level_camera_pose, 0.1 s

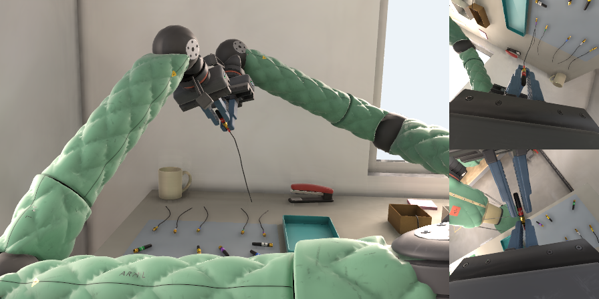R 9 124 1012, -5 76 -65, -91 23 34, 7. L -8 104 983, 41 68 61, -91 37 19, 15. Camera 1202, 0 18 98, 100 -1 0
R502531503495576435409523534007 L498526496541568561409537519015

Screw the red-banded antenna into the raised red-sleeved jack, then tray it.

R502531503495576435409523534000 L498526495540568561409537519023
